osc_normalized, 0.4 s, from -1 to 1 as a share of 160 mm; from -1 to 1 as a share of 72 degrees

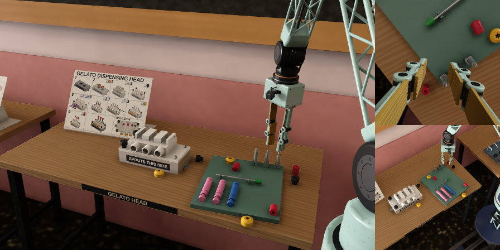R 330 -571 164, 2 -1 -100, 78 -63 2, 44. Base. Camera 206 712 765, 32 -86 -40, -93 -36 2

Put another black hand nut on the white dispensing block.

[-0.474, 0.007, -0.236, 0.004, 0.001, 0.118, 0.50, 0.000, 0.000, 0.000]
